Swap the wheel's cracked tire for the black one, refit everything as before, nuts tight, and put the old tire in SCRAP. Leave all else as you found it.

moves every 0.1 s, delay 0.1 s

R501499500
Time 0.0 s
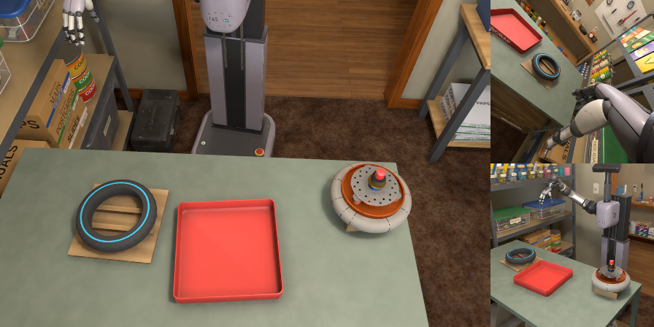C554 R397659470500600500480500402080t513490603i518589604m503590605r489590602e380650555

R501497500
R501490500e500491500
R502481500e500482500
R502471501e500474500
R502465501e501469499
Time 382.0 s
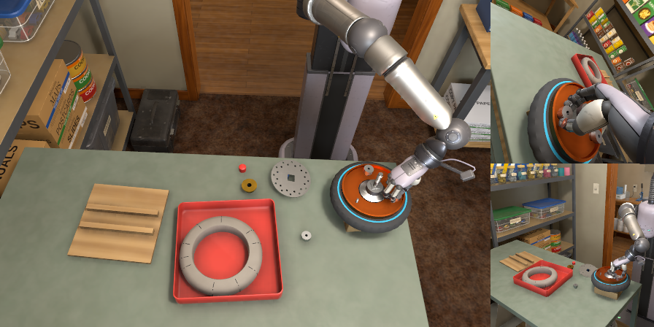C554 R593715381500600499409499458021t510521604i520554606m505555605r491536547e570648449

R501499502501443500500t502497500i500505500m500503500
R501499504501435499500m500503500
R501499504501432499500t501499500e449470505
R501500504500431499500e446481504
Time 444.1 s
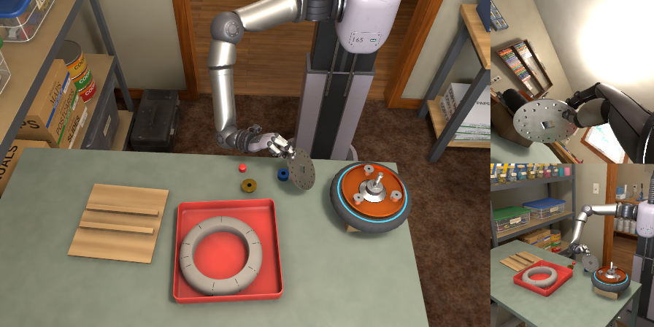C554 R529715412580534452529406482000t512536604i521544605m507547606r491536547e486664480

hold
hold
R503486500500500498500
R506473498500500495500t505518492m497487492
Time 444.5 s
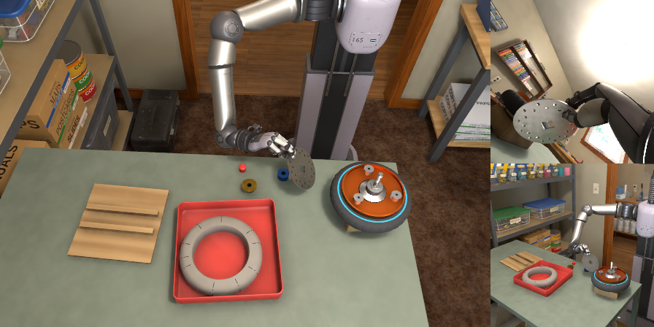C554 R529715412581534452529406482000t512536604i521544605m507547606r491536547e486664480

R511460495501499493500
R518454493501499491500
R527452488501499490500
R535453484501499489500i496487494m504489494
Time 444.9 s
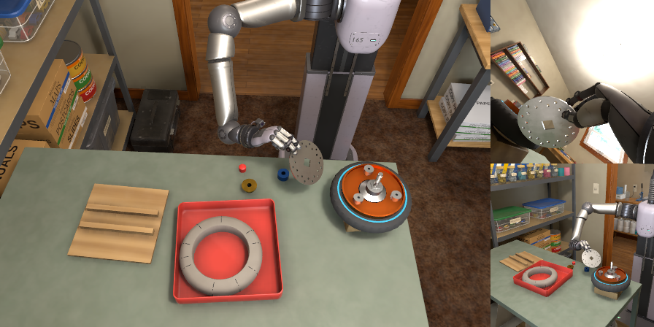C554 R532705410583530452524405482000t512535604i521545605m501545605r491536547e485661483

R544456480501499489500
R550460477502500488500
R556466475502500488500
R559473473502500488500e523496464
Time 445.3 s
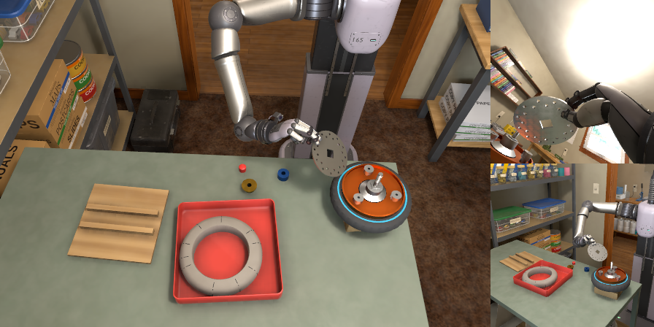C554 R544691404586521453513403480000t514535604i522544605m508546605r491536547e486657480

R558483474502500489500
R554491475502501489500
R544500480501501491500
R533507486501501493500
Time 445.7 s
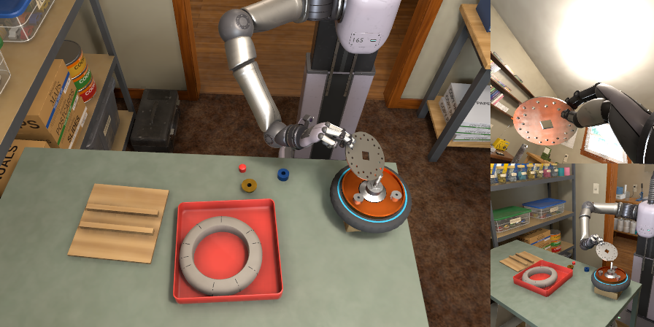C554 R562684396588511454501403478000t514535604i523544605m508546605r491536547e494657469

R520510492
R511510497500501497500
R505507499
R504504501500500498500
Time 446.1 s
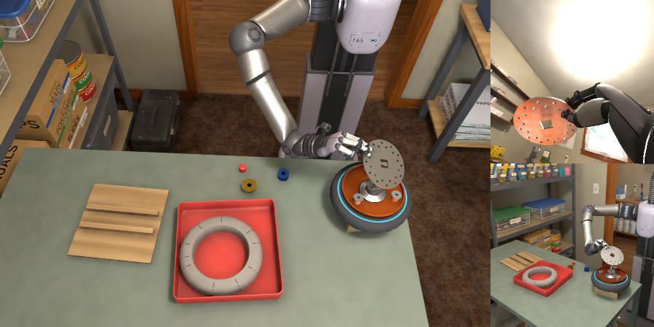C554 R570687392588506453494403477000t514535604i523544605m508546605r491536547e499661462

hold
R502500501
R501499501500500500500
hold
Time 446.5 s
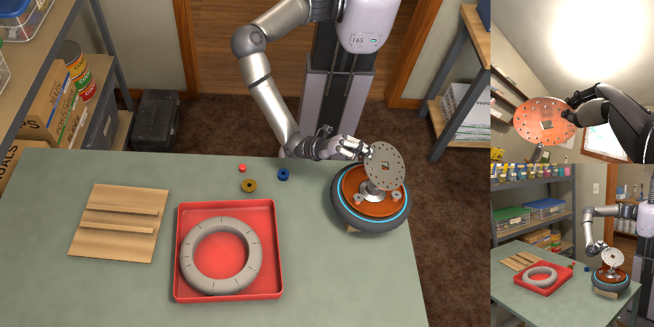C554 R571688392588505453493403477000t514535604i523544605m508546605r491536547e500662461

hold
hold
R501499501
R501500501499500500500
R501504500496498502500t504518492m496487492
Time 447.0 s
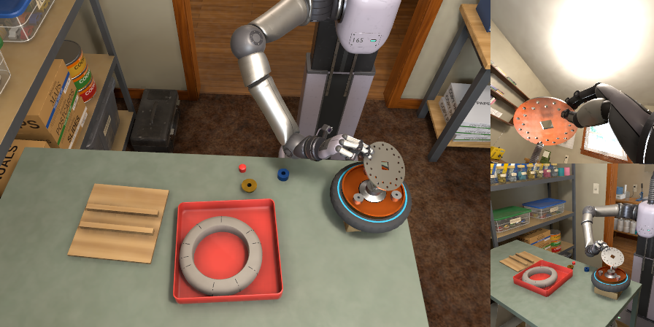C554 R570688392588505453493403476000t514535604i523544605m508546605r491536547e500662462

R501510500492496504500
R501516499492496505500
R501521500494497504500
R501524500
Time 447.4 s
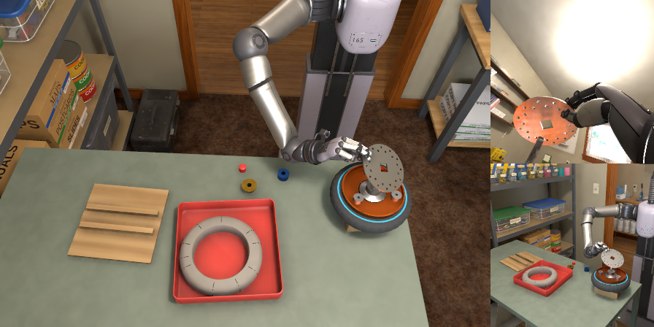C554 R570691392589505455497402482000t514535604i523544605m508546605r491536547e502664460

R501526501499499502500
R500525501501500503500
R500522501502499505500
R500517502503499506500
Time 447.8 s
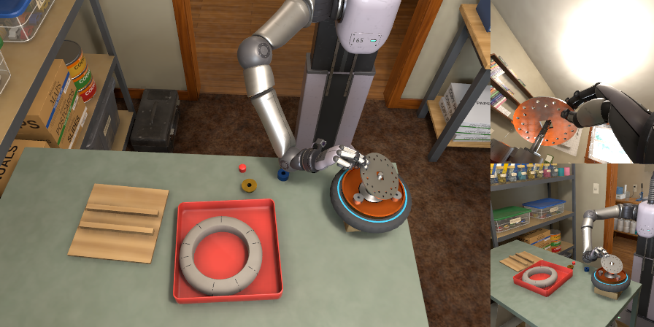C554 R570699391590507456500401484000t514535604i523544605m508546605r491536547e505668458

R500512502502499506500
R500508502502500504500
R500505501501500503500
hold
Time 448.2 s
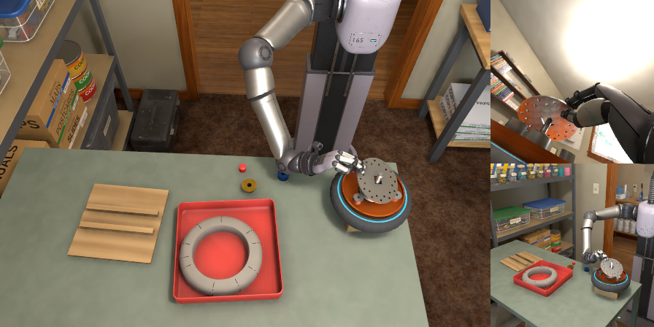C554 R570704392590514458506402482000t514535604i522544605m508545605r491536547e505669458

hold
hold
hold
R502503500498499504500
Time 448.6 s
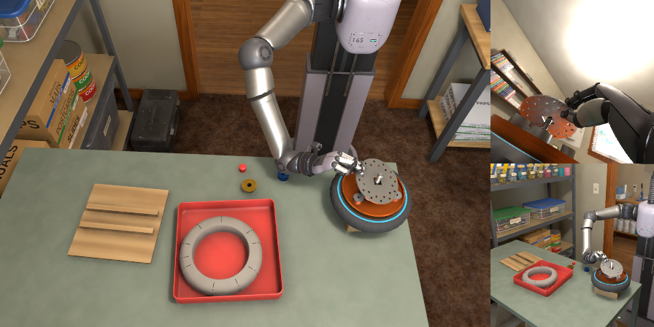C554 R570705392589515458508402481000t514534604i522544605m508545605r491536547e505669458

R502507499496498507500
R502510499497497509500
R502511499499498508500
R502511500501499507500
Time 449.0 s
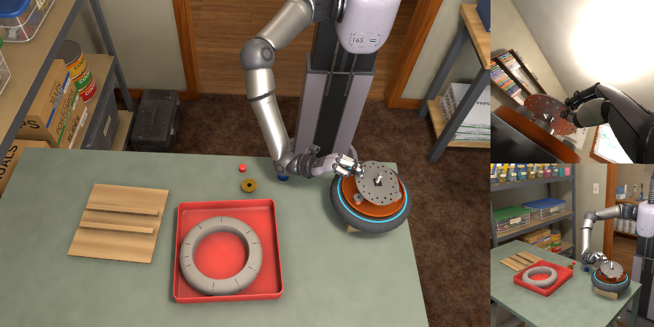C554 R570707391589520459515402484000t515534604i522543605m507544604r491536547e506669457

R502510500502499507500
R501508500503500506500t504520491i495490495m497490494
R500505501502500505500
R498502503502500504500
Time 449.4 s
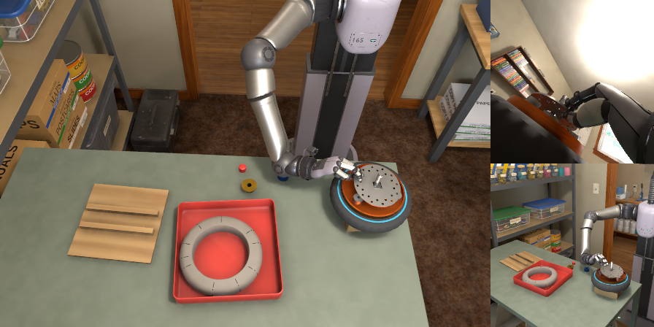C554 R570711391588527460521404482000t515533605i521543605m507543604r491536547e507669456

R496501505t504521491i497491496m497491495
R496500505501500503500
R496501505501500503500
R498500503501500503500
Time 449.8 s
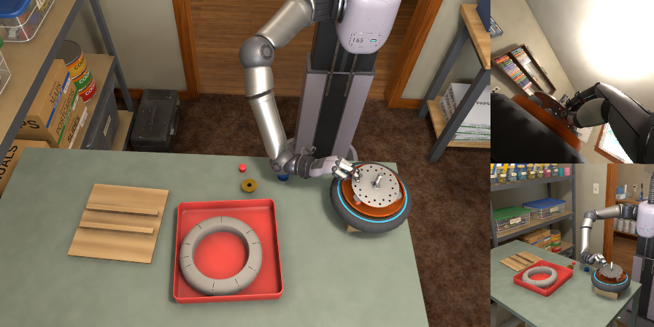C554 R569712392587530461525405481000t514533605i519543605m504543604r491536547e506667457

hold
R498500502501500502500
R499500501t503522490m500492495
R500500500501500501500
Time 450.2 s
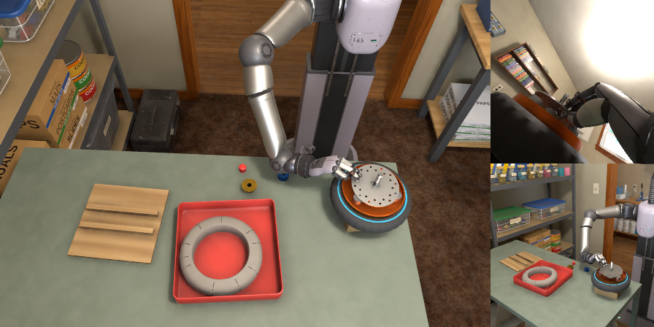C554 R569712392586533461527406480000t514533605i519544605m504543604r491536547e505666457

R501500500t502517494i499493498m500494497
Rt501506498i500498499m500498499
Rt500499500i500501500m500501500
R501499500t501498500i500502500m500502500
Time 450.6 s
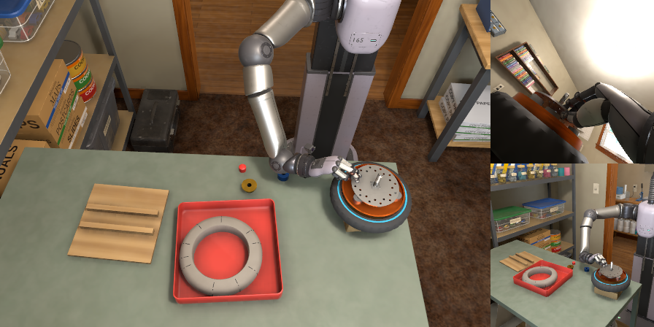C554 R569712392586533461527406480000t514532605i520544605m504544604r491536547e505666457

Rt501497500i500504500m500503500
Rt501497499i500505500m500504500
Rt499496499i500506500m500505501r500499504
Ri500505500m501505501
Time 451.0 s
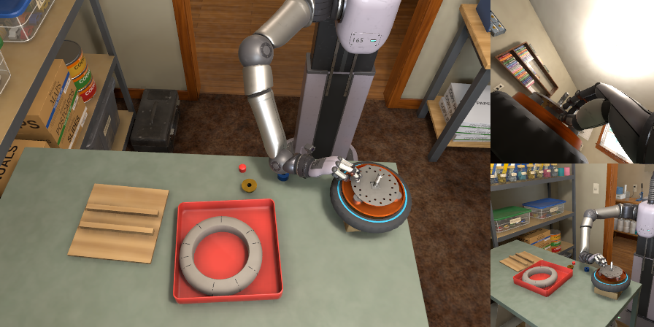C554 R569712392586534461527406479008t514527605i520548605m504548604r492536547e505666457

Rt498498499r500500505
Rt499499500r500499505
Rt499500500
Rr500499503
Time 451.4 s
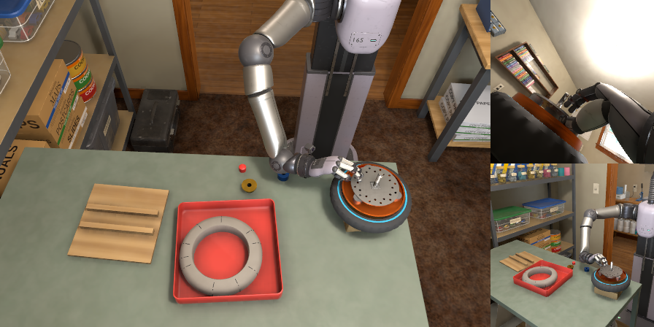C554 R569712392586534461527406479014t513525604i520552605m505552605r492535553e505666457

R500499502t499500500
R498499502
R495499504e499497500
R491498505
R489498507
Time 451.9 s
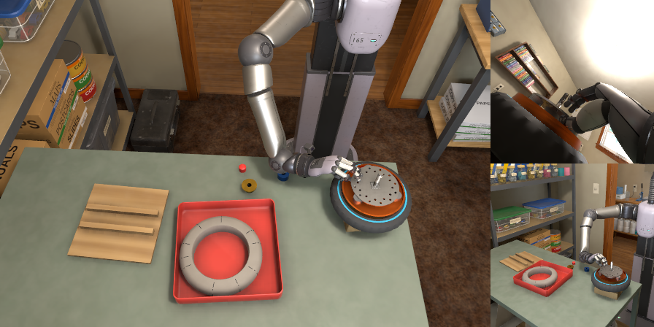C554 R568712392586534461527406479014t512526604i520552605m505552605r492534555e505666458

R489498506
R492498505t500501500
hold
R499499502
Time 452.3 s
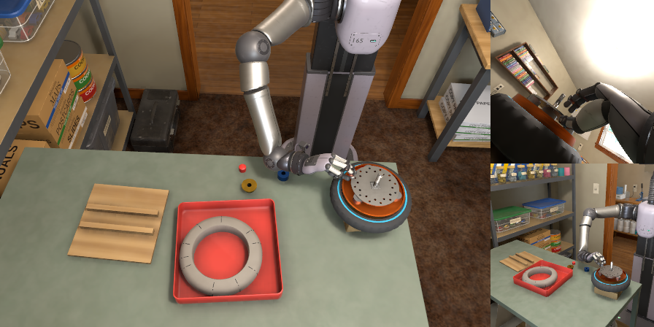C554 R565712394586534461527406479014t512525604i520552605m505552605r492534555e503665459

R500499502
hold
hold
hold
hold
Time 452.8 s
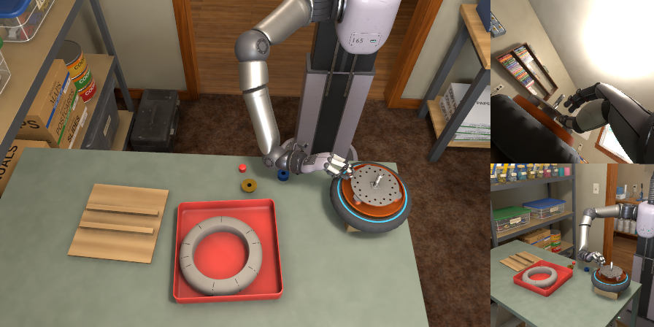C554 R564712394586534461527406479013t512526604i520552605m505552605r492534555e503664459

R497490502t500491500i500509500m500510500
R493482505501500502500t500485500i500515500m500516500
R486483509503500508500
R479492514507500516500m500507500
R468506520512501529500i500503500
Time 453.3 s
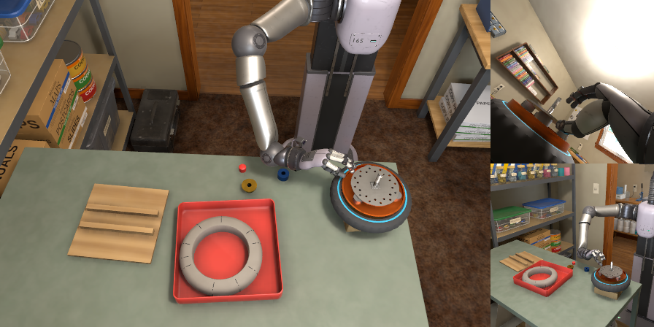C554 R562708395585536462530407478038t512514604i520565605m505566605r492534555e500661462

R457518526518502540500e486445531
R450528531522503548500e497438527
R446534533525504552500e513435517
R446538532526505553500e530439503
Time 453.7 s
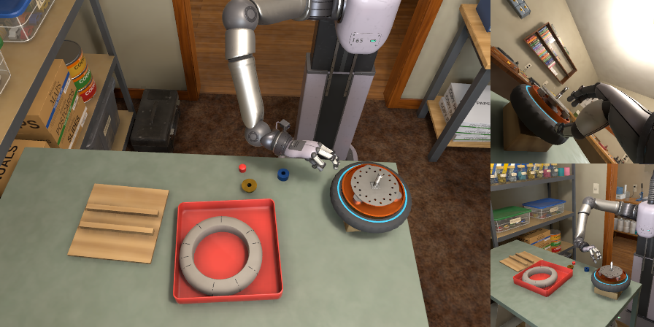C554 R550713402565570470560428465044t512511604i520568605m505567605r492534555e496646470

R448539529526505551500
R457535523522505543500
R469529516517504532500
R483522509510502520500
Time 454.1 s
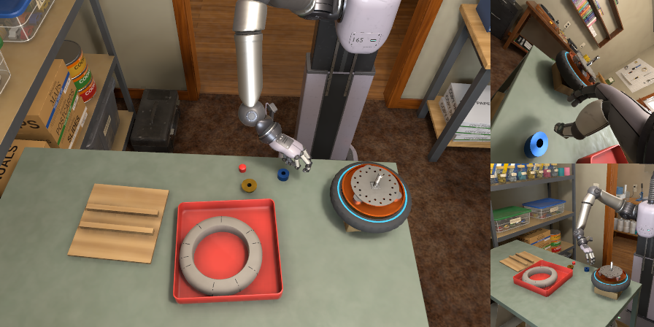C554 R532727412517598491583481448044t512511604i520568605m505568605r492534555e506629470

R493517505506501510500
R498511502
R500506501
R501503500
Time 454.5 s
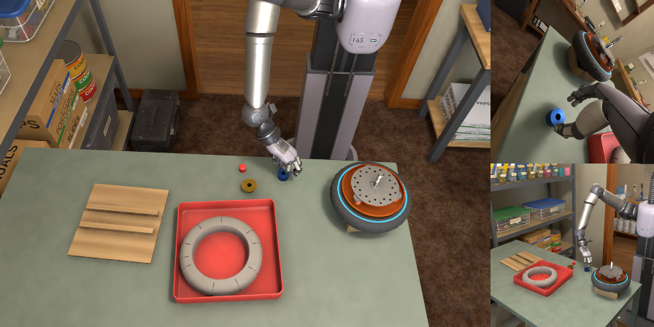C554 R527733415500600500584500445044t512511604i520568605m505568605r492534555e511628465

hold
hold
hold
R500506500
R498513500
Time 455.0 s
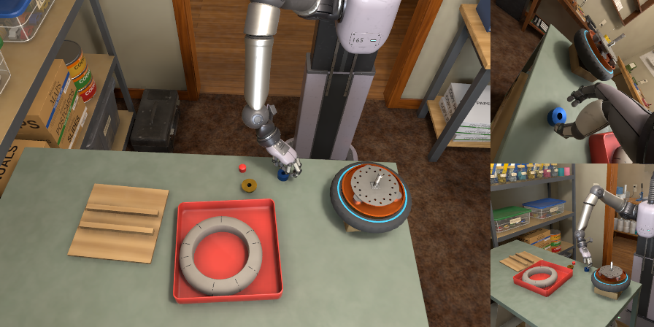C554 R527734415500600500584500445044t512511604i520568605m505568605r492534555e512628465

R498519500
R499521500
R501515500
R501508500
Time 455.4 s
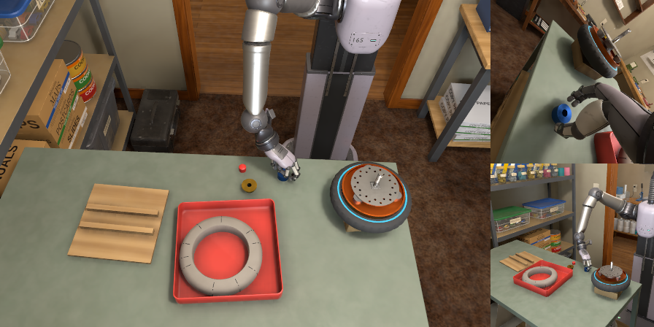C554 R526739415500600500584500445044t512511604i520568605m505568605r492534555e510632463

hold
Rt500505500i500496500m500496500
R501500501t500506500i500489500m500490500
Ri500490500m500493500
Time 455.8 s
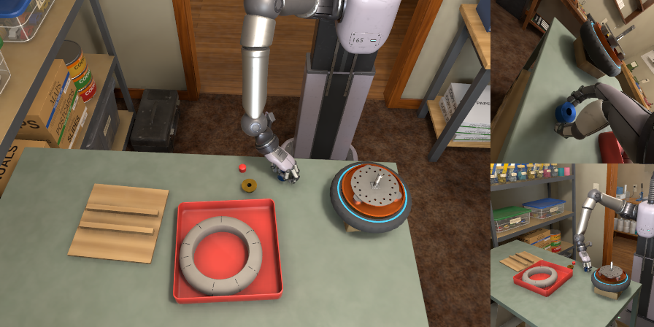C554 R526741414500600500584500445042t512512604i520567605m505567605r492534555e509634463

Rt500504500i500495500m500495500
Rt500504500i500498500m500497500
Rt501501500m500499500
Rt501505499i499496499m500498499r500500499
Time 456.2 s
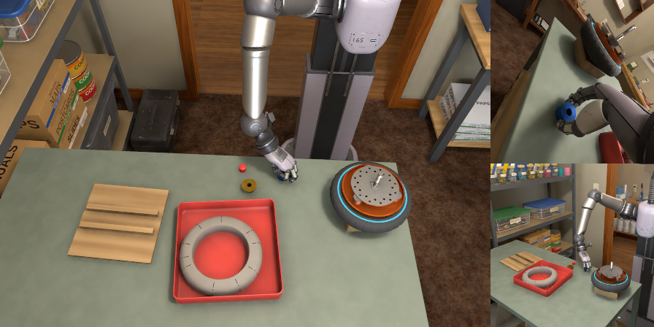C554 R526741415500600500584500445029t512517604i520558605m505559605r492534555e509634463

Rt501510498i499494499m500496498r500500497
Rt501512498m500495499
Rt501512498i499493499m500494499
Ri499492498r500500498
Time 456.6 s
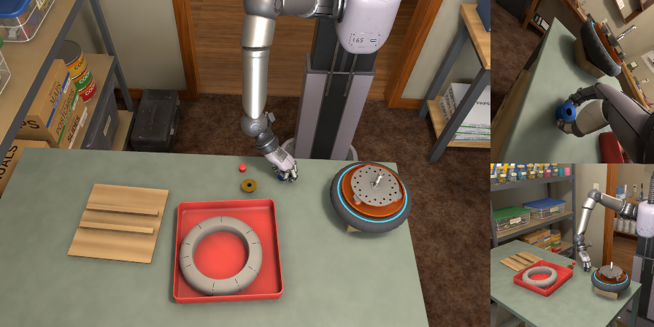C554 R526741415500600500584500445026t513518604i520558605m505558605r492534553e509634463

Rt501512497m500494498r500500498
Rt501513497m500494498r500500498
hold
Rt501514497r500500498
R502497500i499492498
R509488496500498500500r500501498e510491498
R518475492499495500500e520482497
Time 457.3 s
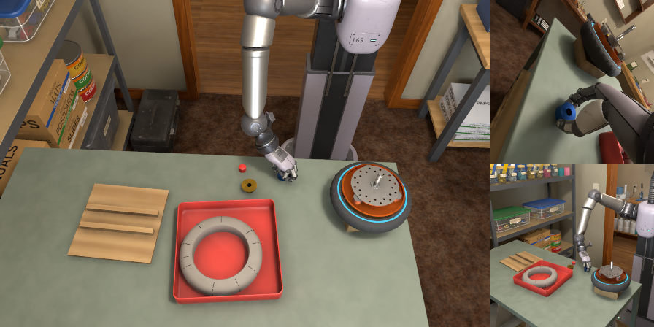C554 R526741415500600500584500445026t512518604i520557605m505557605r492534549e509634463

R532460485499491500500e533473496
R543450480500489500500
R550444476500487500500r500501499
R554442474500487501500
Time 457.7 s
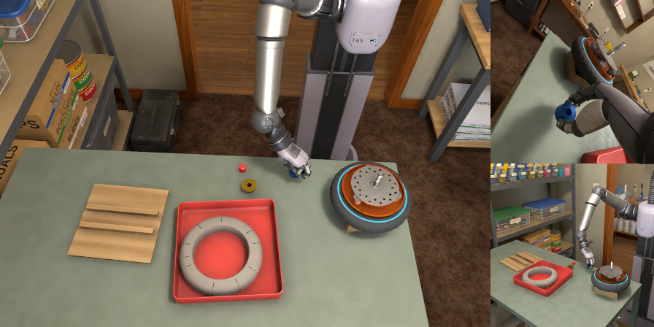C554 R536729410500600500588500453026t512518604i520557605m505557605r492535548e517628462

R556441474500486500500
R557442473500486500500
R558443473500486500500e547488498
R559445472500486500500e546493496
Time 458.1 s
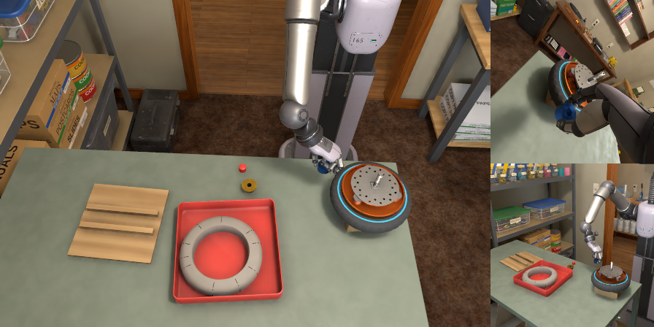C554 R553711401500600500594500467026t512518604i520557605m505557605r492536547e532619462

R560448472500487500500
R559452473500487500500
R552463476500489500500
R543475481500491500500
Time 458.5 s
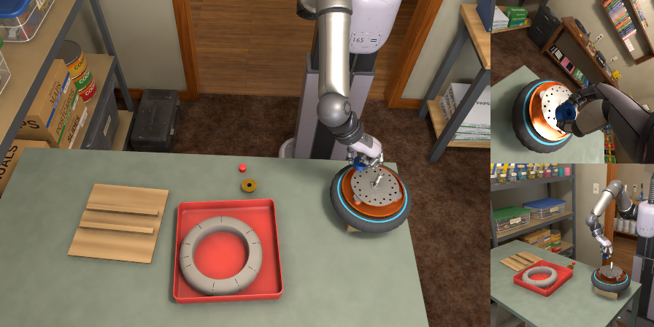C554 R571695392500600500598500481026t512518604i520557605m505557605r492536547e546618460

R530491487500494500500
R518504492500496500500
R509510496
R504511499
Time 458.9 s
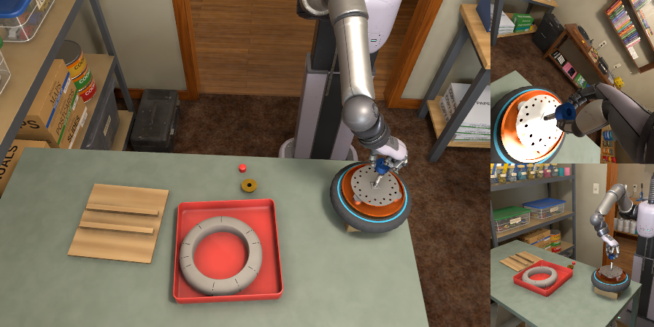C554 R580692387499600500599501488026t512518604i520557605m505557605r492536547e552623457

R502509501
hold
R501502501
hold
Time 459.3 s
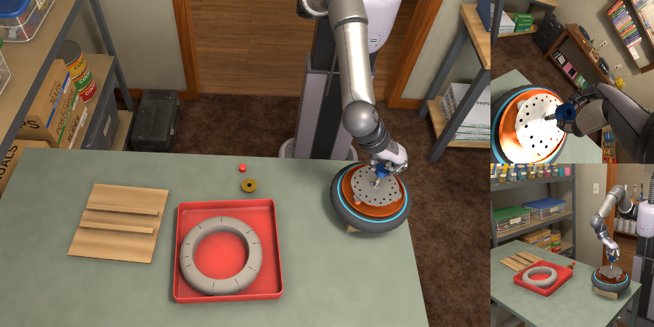C554 R581695387499600500599501489026t512518604i520557605m505557605r492536547e552624455

hold
hold
R500502501t500514497
R500505501
R501508501
